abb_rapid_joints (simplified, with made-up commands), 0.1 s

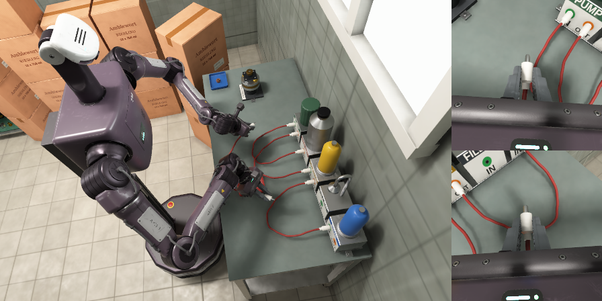R joints 31 37 -65 103 -18 -89 -66, 512 -175 128, 55 -40 -73, -59 -81 1, 16. L joints 32 38 -74 104 20 -88 -97, 511 175 127, 56 39 -73, 57 -82 0, 16. Torso joints 912. Base. Camera 429 -625 1198, -4 54 -84, 98 -13 -13
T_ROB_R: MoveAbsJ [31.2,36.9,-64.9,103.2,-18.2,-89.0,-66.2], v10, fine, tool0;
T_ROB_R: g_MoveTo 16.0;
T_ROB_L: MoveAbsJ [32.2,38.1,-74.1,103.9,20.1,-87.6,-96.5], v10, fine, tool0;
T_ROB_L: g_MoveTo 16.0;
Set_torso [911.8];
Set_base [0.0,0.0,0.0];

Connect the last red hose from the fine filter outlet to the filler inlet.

T_ROB_R: MoveAbsJ [31.1,36.9,-64.8,103.2,-18.2,-89.0,-66.2], v10, fine, tool0;
T_ROB_R: g_MoveTo 0.2;
T_ROB_L: MoveAbsJ [32.3,38.0,-74.2,103.9,20.1,-87.7,-96.5], v10, fine, tool0;
T_ROB_L: g_MoveTo 0.0;
Set_base [0.0,-1.7,0.0];
